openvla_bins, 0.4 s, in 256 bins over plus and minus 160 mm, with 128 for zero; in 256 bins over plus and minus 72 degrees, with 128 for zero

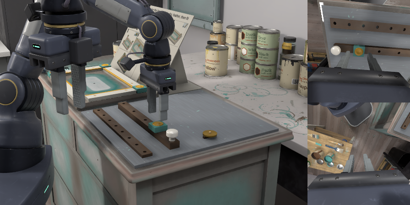R -139 1 701, 0 94 35, 62 -27 73, 26. L 10 25 1095, 1 94 35, -46 -31 83, 51. Base. Camera 480, -1 -94 -35

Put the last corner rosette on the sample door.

128 128 128 128 128 128 61 129 148 137 128 128 127 117 128 128 128
